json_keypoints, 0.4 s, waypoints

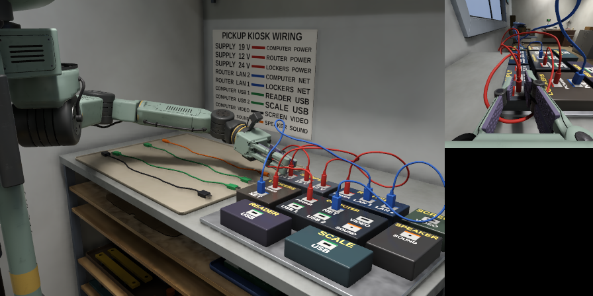R 718 -215 881, 0 -97 -24, -100 0 0, 22. Base. Camera -59 -833 1207, 64 71 -28, 74 -67 -1
{"arm": {"points": [717.4, -98.1, 909.7, 738.5, -214.5, 880.7, 696.9, -214.6, 880.7]}, "base": [0.0, 0.0, 0.000]}

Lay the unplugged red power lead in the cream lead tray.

{"arm": {"points": [717.9, -77.3, 969.3, 739.2, -185.0, 916.7, 697.5, -185.2, 916.7]}}
